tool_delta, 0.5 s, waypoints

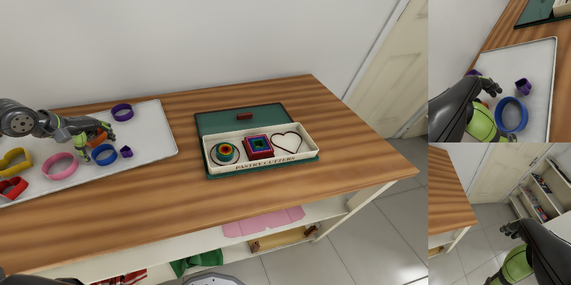R 529 244 142, 0 100 1, 63 -1 78, 96, tips 15 -12 123, 21 106 124, 4 106 125, -13 107 122, -28 104 102. L -351 461 393, 0 100 0, -42 0 -91, 78, tips 15 0 125, 24 -93 125, 7 -94 125, -10 -40 66, -22 -39 59. Base. Head 10 48. Camera 515, 0 75 67, 100 0 0

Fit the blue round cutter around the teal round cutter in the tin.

R500500500 L500500524500500500485t500489500i500511500m500511500r500500500l501500500 B500500500
